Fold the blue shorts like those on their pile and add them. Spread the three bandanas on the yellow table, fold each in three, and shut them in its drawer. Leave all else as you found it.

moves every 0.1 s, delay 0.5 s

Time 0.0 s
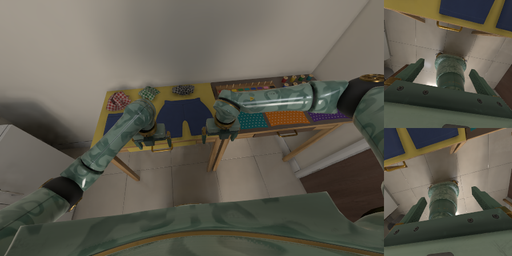C556 R529634324500600499600500509110e595555307 L464638319501600500600499509110e417600267 E494556

hold
R509497498 L490497497
R522494497 L475492492
R531492496 L464489488
R533491495 L461489487e468492484
R534491496 L461489487e470492483
R534492497 L462489488e470490483
R534492496 L462489488e471487482
R533491496 L462489488e472486481
R533491496 L461489488e474486480
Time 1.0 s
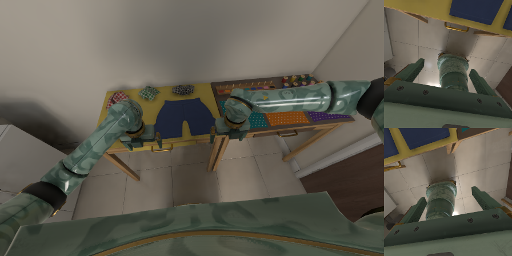C556 R537632323500600499600500509110e602553304 L455636317501600500600499509110e408598263 E494556

R534492496 L462489488e475486479
R534492496 L462489488500500501500e477485478
R533492496 L461489488e478484478
R533491496 L462489487e480483478
R533491496 L462489488e482483478
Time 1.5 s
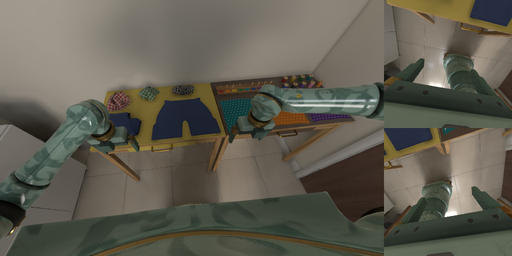C556 R556626320500600500600500510110e617547293 L432629310501600500600499509110e393592254 E494556

R534491496 L462489488e484482478
R534492496 L462489488e485482478
R534492496 L461489488e487483478
R533492496 L462489488e489485479
R524493497 L472491491
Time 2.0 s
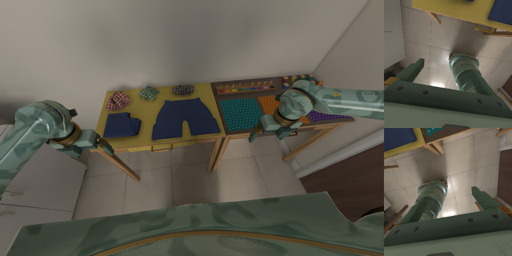C556 R574622318500600500600500510110e628543279 L411623304500600500600500509110e380584242 E494556

R511497499 L487496496
hold
R500500500
hold
B501501500
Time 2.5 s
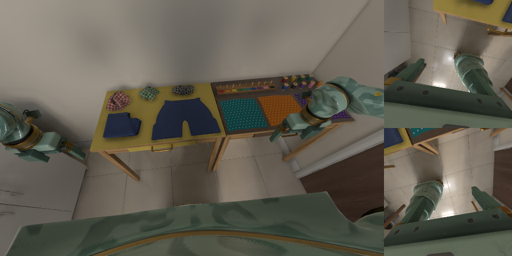C556 R592618316500600500600500509110e635539264 L391618298500600500600500509110e373575230 E494556

B505503500
B509505500
B514508500
B518511500
B522514500
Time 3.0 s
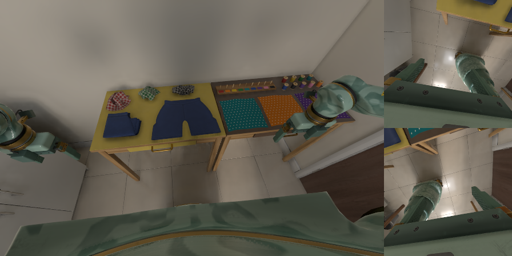C556 R593617316500600499600500509110e636539262 L389617297500600500600500509110e372574228 E494556

B525515500
B528517500
L500500500 B531518500
B532519500
B533520500
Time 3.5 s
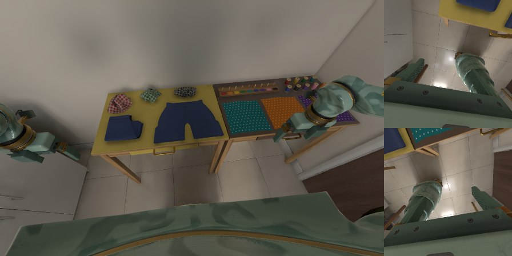C556 R593617316500600500600500509110e636539261 L389617297500600500600500509110e373574227 E494556

B533521500
B533520500
B532519500
B530518500
R501500500501500500500 B527517500
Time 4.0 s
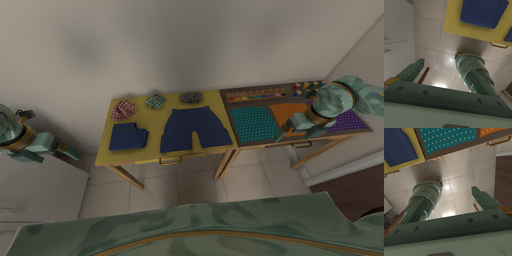C556 R593617316500600499600500509110e637539260 L389617297500600500600500509110e373574226 E494556

B524515500
B521512500
B517510500
B513508500
B508505500
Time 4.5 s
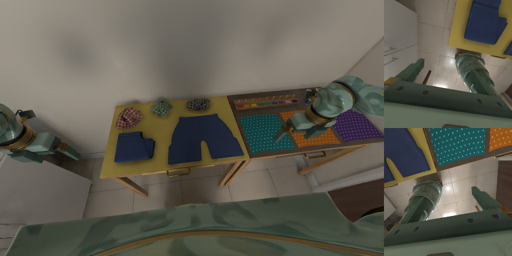C556 R593617316500600499600500509110e637539261 L389617297500600500600500509110e373574226 E494556

hold
hold
hold
hold
hold
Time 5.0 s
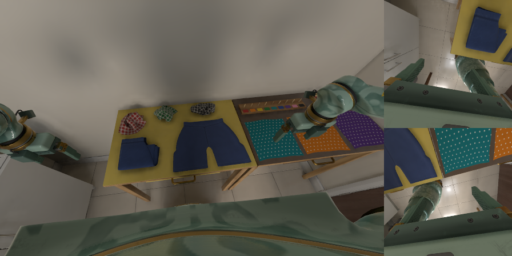C556 R594617316500600500600500509110e636539261 L389617297500600500600500509110e372574227 E494556

hold
hold
hold
E504501
E515505
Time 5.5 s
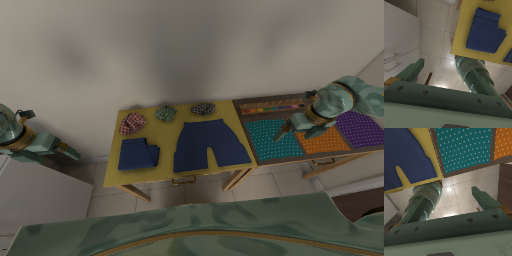C556 R593617316500600500600500509110e636539262 L389617297500600500600500509110e372574228 E494556

E524509
E523508
hold
hold
hold
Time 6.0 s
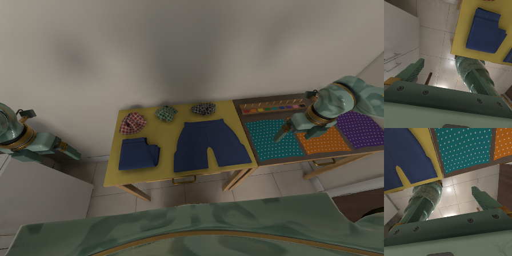C556 R594617315500600500600500509110e636539261 L390617298500600500600500508110e372574229 E495556

hold
hold
hold
hold
R500502500 L500502500e495493500
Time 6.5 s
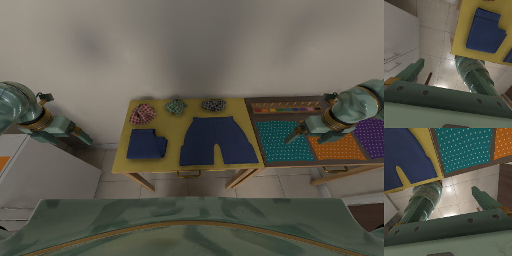C558 R601617307500600500600500500110e638539249 L396617308500600500600500499110e372573241 E500558

R500507500e500509500 L500507500e488482502
R500513500e500517499 L500513500e484479503
R500519499e501522499 L500518500e486484504
R500523500e501525500 L500523500e489491505
R500527500e500526502 L500527500e492497506
R500527500e500526502 L500526500e495502506
R500525500500500500500e500524501 L500524500e496505505
R500522500e501523501 L500522500e497507505
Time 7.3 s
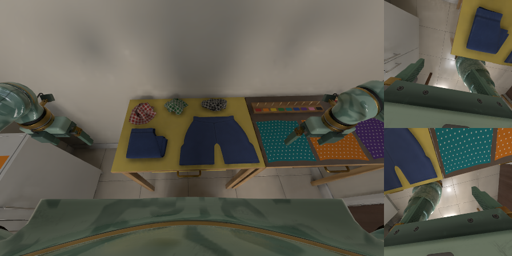C558 R601617307500600500600500500110e638539249 L396617308500600500600500499110e368565241 E500558

R500521500e501522501 L500521500e497507505
R500522499e501522501 L500522500e497507506
R500522499e501522501 L500522500e498507506
R500522500e501523501 L500522500e498507507
R500522500e501522501 L500522500e498505508
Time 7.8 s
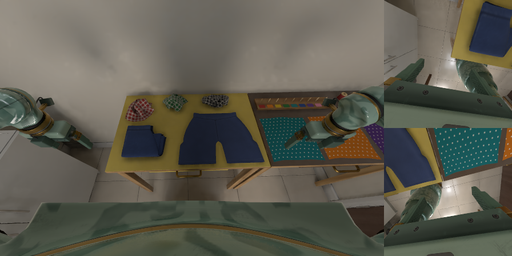C558 R601619304500600500600500500110e638542246 L396619305500600500600500499110e364553241 E500558

R500523499e501521501 L500523500e499504508
R500521500e501519501 L500520500e499502509
R500518500e501516502 L501517500e500501508
R500515500e501514501 L500515500e500500507
R500514500e501514500 L500514499e501496509
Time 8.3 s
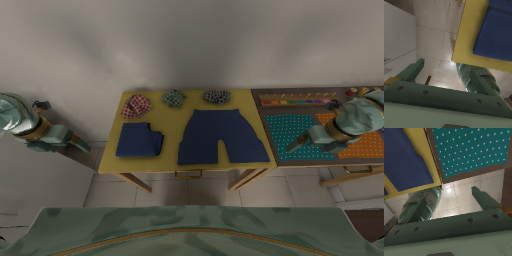C558 R601618300500600500600500500110e639540242 L396618301500600500600500499110e363543240 E500558

R500511499e501512499 L500510500e502489510
Le502490507
hold
hold
hold
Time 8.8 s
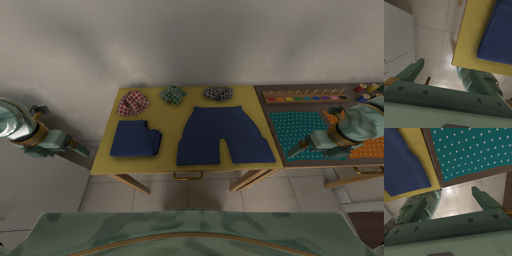C558 R601619296500600500600500500110e639540239 L396619297500600500600500499110e362535240 E500558

hold
hold
B501500494
B503501480
B506503464
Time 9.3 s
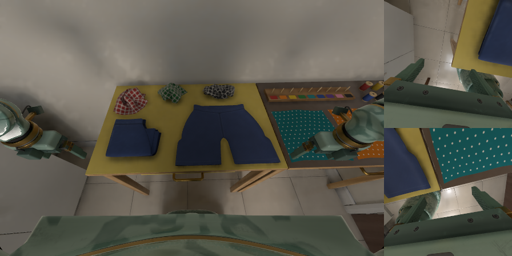C558 R601616293500600500600500500110e639537237 L396616295500600500600500500110e363526241 E500558

B508504449
B510504439
B511504432
B511504430
B511504433
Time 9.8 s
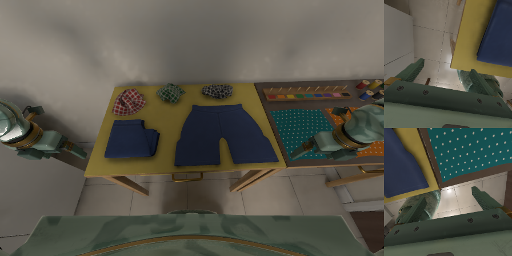C558 R601616293500600500600500500110e639537237 L396616295500600500600500500110e363526241 E500558

B510504440
B508503450
B506502464
B503501480
hold
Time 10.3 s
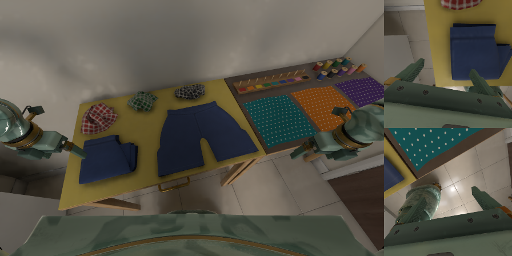C558 R601616293500600500600500500110e639537236 L396616295500600500600500500110e363526240 E500558

hold
hold
hold
hold
hold
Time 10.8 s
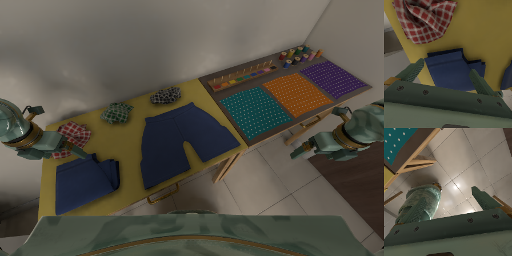C558 R601616293500600500600500500110e639537236 L396616294500600499600500500110e363526240 E500558

hold
R498500500500501501500
R494500501500502502500
R489500502500504505500
R482500503500506508500
R475500505500508511500
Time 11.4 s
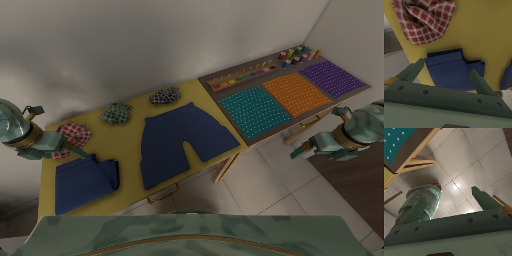C558 R601616293500600500600500500110e639537237 L396616295500600500600500500110e363526240 E500558

R468499506500510513500
R463497507499513516500
R457494508497516518500
R453490509495518521500
R448486510493520523500e498508512
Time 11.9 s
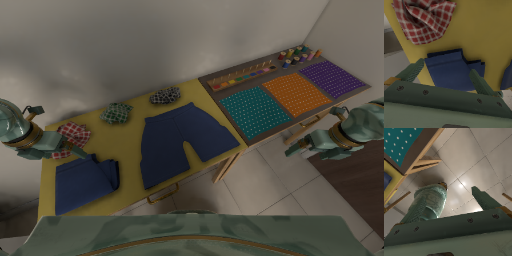C558 R595616295491600500599509492110e639538238 L396616295500600500600500500110e363526240 E500558

R445480512491522525500e497507514
R443474514487524527500e495508518
R442469516483526529500e494510519
R443463518479527530500e494509519
R445458520475528531500e492509520
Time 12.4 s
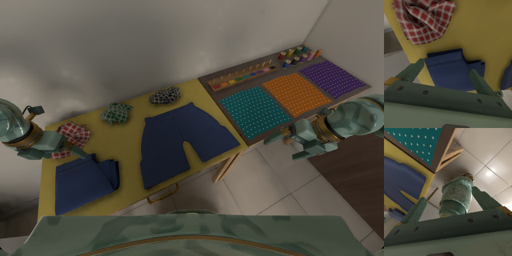C558 R573613299460592502585538464110e638543242 L396616295500600500600500500110e363526240 E500558

R448455522471528532500e491509521
R453453525466528533500e490509522
R458453529461527532500e489508524
R464454532457526532500e487506525
R468458533453525531500e486505525
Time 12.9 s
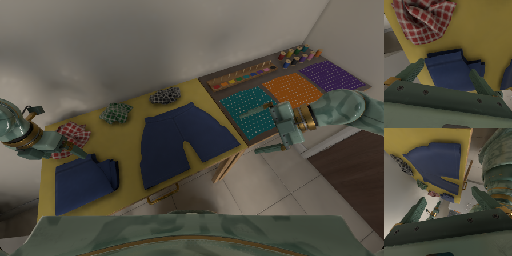C558 R543597308422563507534550420110e636548252 L396616294500600500600500500110e363526240 E500558

R473465535450524530500e484504526
R476472536448522529500e483502526
R479482535446521528500
R481492533444521526500
R483503529444521524500
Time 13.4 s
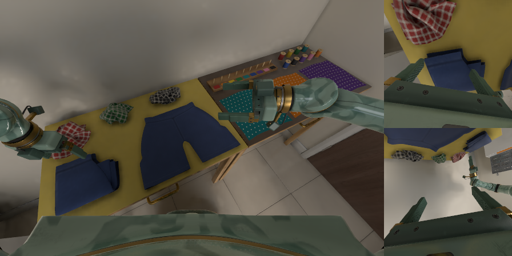C558 R520574323405521523473484405110e630552265 L396616295500600500600500500110e363526240 E500558

R484512523444521521500
R484520517444521518500
R485525510446521514500
R487531501448522511500e477491522
R489533493451523508500e477489520
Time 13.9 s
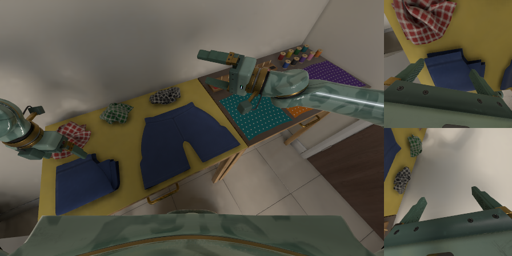C558 R508564341413509548478405479110e621552279 L396616295500600500600500500110e363526240 E500558

R492534486454523504500e477488519
R495533480457523500500e477486517
R498532475460523497500e477486516
R501527472464523495500
R505524469467523493500
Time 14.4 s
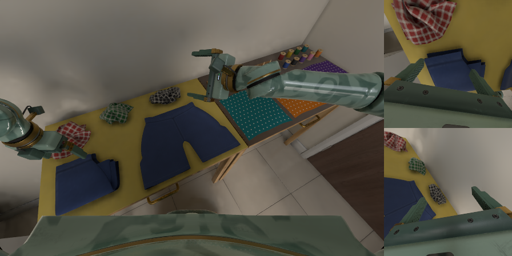C558 R500577347428541557517431571110e609548291 L396616294500600500600500500110e363526240 E500558

R508520468471521490500
R510516469475520489500
R511512470479518488500e481488508
R511509472482517488500e484491506
R511506475485515488500e485492505
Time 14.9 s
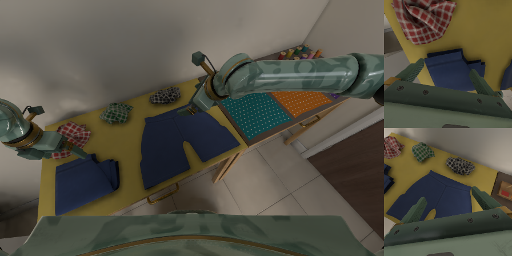C558 R499593335451579538553491585110e597542300 L396616294500600500600500500110e363526240 E500558

R511503478488513489500e487491504
R510501480490511490500e488492504
R509500483492509491500e489493503
R508500487494507492500e492495502
R506499491496505494500e492496502
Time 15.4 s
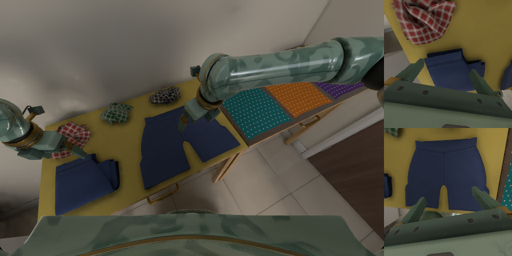C558 R504601319479597515579508561110e588536305 L396616295500600500600500500110e363526240 E500558

R504499493497503496500e496497501
Re497498501
R501499499500501499500
hold
hold
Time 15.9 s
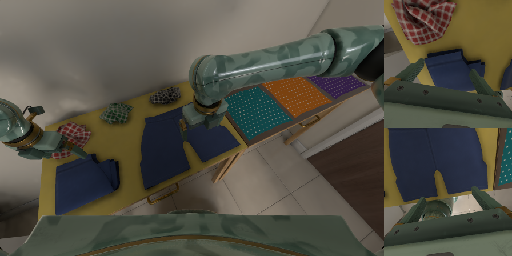C558 R509602310497600502589502545110e582532306 L396616295500600500600500500110e363526240 E500558

hold
R493503495500499500493 L509500506500498500493e497536494
R487506490 L516500512500496500500e499579489
R483508488500500500492 L518500516500495500487
R480508486 L520500518500494500500
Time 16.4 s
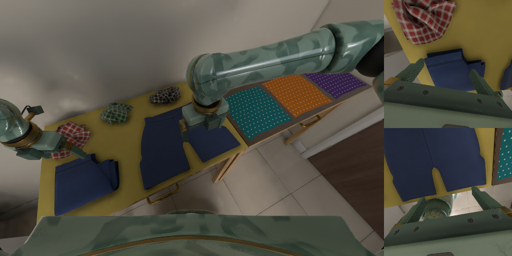C558 R510601309500600500591500542110e581530307 L396616294500600500600500500110e363525240 E500558

R477510483500500500493 L529500524500494500493
R475511482 L532500527500493500500
R474512481500500500493 L531500527501493500493
R474511481e472512501 L531499527501494500500
R474511481500500501492 L531499526501494500492
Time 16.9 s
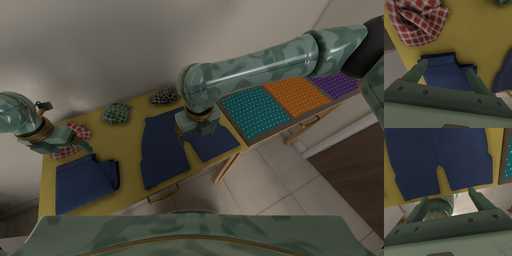C558 R504604305500600500590500543095e576532308 L402616300500600499600500505095e364550238 E500558

R474511482 L531499526500493500500
R475511482500500501493 L531499526500493500493
R474511481 L531499526501493500500e527511531
R475511481500500500494 L530500526501493500494e527510529
R479511484 L527504523501494499500e525509524
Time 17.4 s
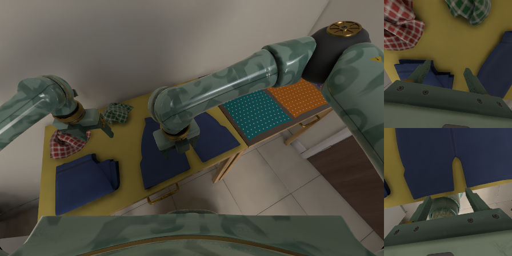C558 R490610295501600500590499543073e560536309 L419616314500600500599500517073e374570255 E500558

R484511488500500500493 L522508519500495499493e523509518
R486510491 L519510517500495500500
R487511490500499501494 L519511517501495500494
R487511490 L519511517501496500500
R487511491500500501493 L519511517501496500493
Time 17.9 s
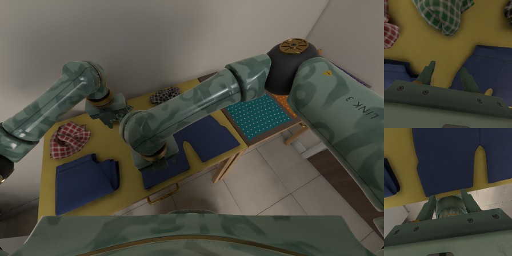C558 R477616286501600500590499543060e544541307 L435616328500600500595501530060e388576273 E500558

R486511491 L519511518501495500500
R487511490500500500500 L519511517501495500500
R491512493 L514513512
R495514497 L507515506
R497516498e500519496 L503516503
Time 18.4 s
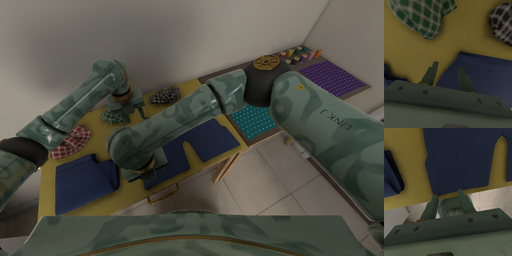C558 R469622281500600500590500543040e535546304 L446622338500600500593501538040e400580282 E500558

R497515498e503525495 L502515502
R499510499e503518496 L502510501
L501503500
R500500499
hold
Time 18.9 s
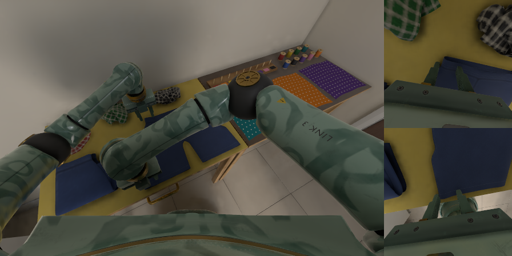C558 R464630278500600500590500543040e529551301 L453629344500600500590500543040e411583286 E500558

hold
hold
R500503500 L500502499
R500506500 L501505498
R500507500 L501507498
R500505501 L501506498
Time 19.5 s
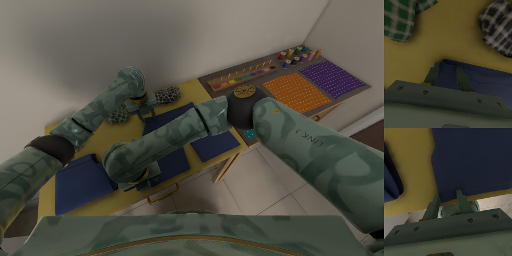C558 R464633277500600500590500543040e530558299 L454633345500600501590500543040e412585285 E500558

R500503500
L500501499
hold
hold
hold
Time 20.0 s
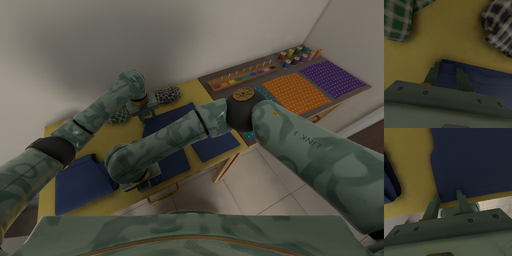C558 R463635277500600500590500543040e530559298 L454635344500600500590500543040e413586285 E500558

R500502500 L500502500
R500503500
R500504500 L500503499
R500505500 L500504499499500500500
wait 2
R501504500499500501496 L500503500500500500496
R501503500499500501490 L501502500500500500490
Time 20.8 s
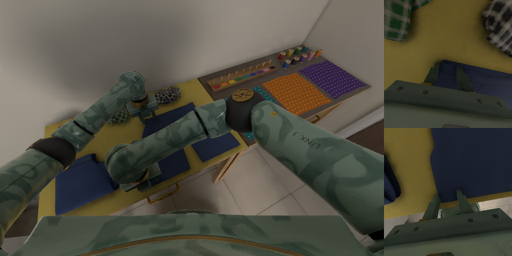C558 R463636278500600500590500543040e529560298 L454636345500600501590500543040e413586285 E500558

R501503501 L501501500
R501503501500500501497 L501501500499500501497
R502503501
R503503501500500500494 L502502501499500500495
R503503501 L502502501500500500500
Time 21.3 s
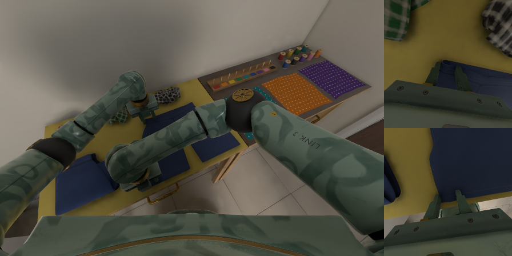C558 R464636278501600500590500543031e529560298 L454636345501600501590499543030e413586285 E500558

R503503501500500500497 L502502501500500500496
L502502501
R503503501499500500495 L502502501500500501495
R504503502 L503502501
R503503501500500500496 L502502501500500500497
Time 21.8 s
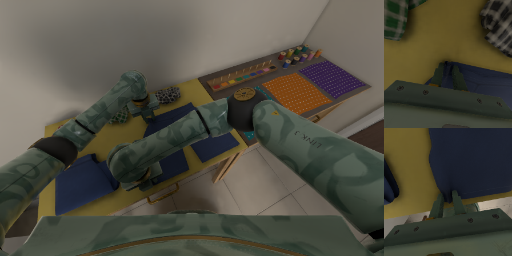C558 R464636278500600500590500543022e530559299 L455636345500600500590500543022e414586285 E500558

R503503501 L502502501
R503503501500500500497 L502502500500500500497
R504503502 L503502501
hold
R503503501
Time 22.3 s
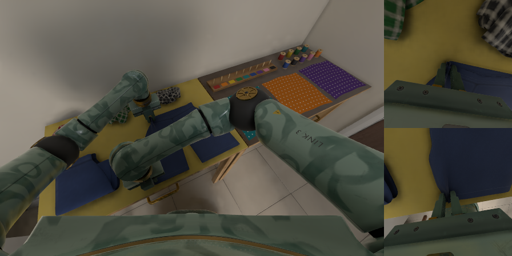C558 R465636279500600499590500543010e531560299 L456636346500600501590500543010e415586286 E500558

hold
hold
L501502500
hold
hold
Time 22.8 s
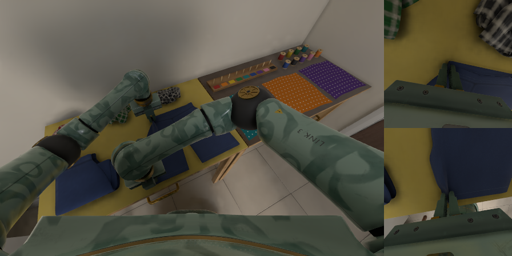C558 R466636279500600500590500543007e532559300 L457636346500600501590499543007e416586286 E500558

L500502500
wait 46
R503489501 L500494500
R505475502 L501486501e502497503
R506469502 L503483502
R509470503 L505483502
R512472505 L506485503
R515473507 L508486503
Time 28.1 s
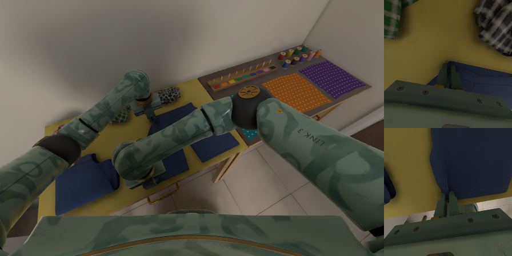C558 R466636279500600500590500543007e533559300 L457636346500600501590499543007e416586286 E500558

R518474508 L510486504
R520476508 L511487504
R522478510 L511488505
R524480511e529488507 L512489505
R527482512 L514490506
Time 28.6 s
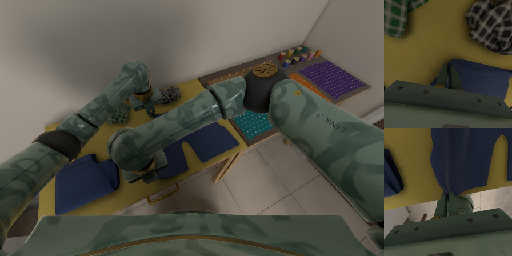C558 R471621281500600500590500543006e537549304 L459628347500600501590500543006e417583289 E500558

R529485513 L515492506
R530487514 L515492507
R531490514 L515494507
R532493515 L516495508
R532495515 L516496507
